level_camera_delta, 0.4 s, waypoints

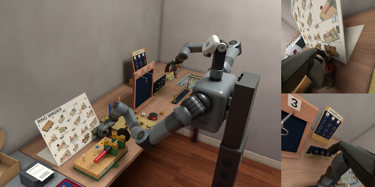R 269 853 1965, -1 100 0, -50 -1 87, 96, tips 17 -11 122, 29 104 124, 6 105 125, -13 40 67. L -193 1064 1407, 1 100 0, 87 -1 49, 16, tips 17 -23 108, 26 -68 109, 6 -44 69, -13 -41 62. Base. Camera 1069, 2 47 88, 100 -4 0

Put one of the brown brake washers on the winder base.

R500499499500500500499t500500500i500500500m500500500r500500499 L490457469500517500485t501495498i500506498m500500497r500499497 B500500500
